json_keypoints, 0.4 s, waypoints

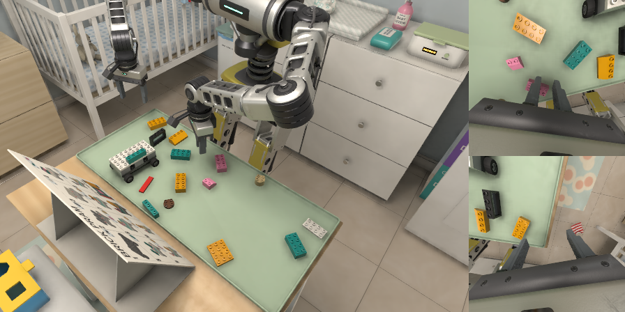R 350 -245 113, 0 0 -100, 50 -87 0, 76. L 330 93 94, 1 0 -100, -42 -91 0, 24. Base. Camera 789 657 787, -52 -48 -71, -71 71 4
{"right": {"points": [349.7, -244.5, 233.1, 326.2, -203.4, 113.0, 373.6, -286.3, 113.3]}, "left": {"points": [329.1, 93.5, 214.2, 320.5, 73.8, 94.1, 338.9, 113.2, 94.2]}, "base": [0.0, 0.0, 0.000]}

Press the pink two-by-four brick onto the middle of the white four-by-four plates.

{"right": {"points": [349.6, -244.3, 232.8, 326.1, -203.2, 112.6, 373.5, -286.2, 113.0]}, "left": {"points": [282.2, 130.6, 182.1, 270.5, 113.3, 62.0, 294.5, 148.9, 62.2]}, "base": [-0.1, 0.1, 0.000]}
